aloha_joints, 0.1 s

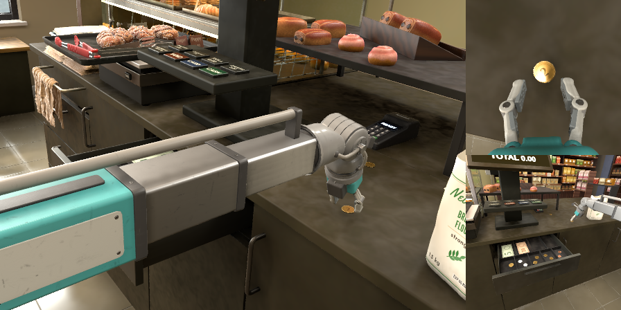R joints 80 138 134 7 -64 -15, 214 -822 1027, 18 -41 -89, -92 -40 0, 40. Torso joints 701. Camera -363 -195 1499, 78 -47 -42, -49 -87 6
[1.400, 0.138, 0.134, 0.124, -1.118, -0.268, 0.57, 0.701]

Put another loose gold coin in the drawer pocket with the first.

[1.397, 0.143, 0.139, 0.117, -1.142, -0.261, 0.57, 0.699]
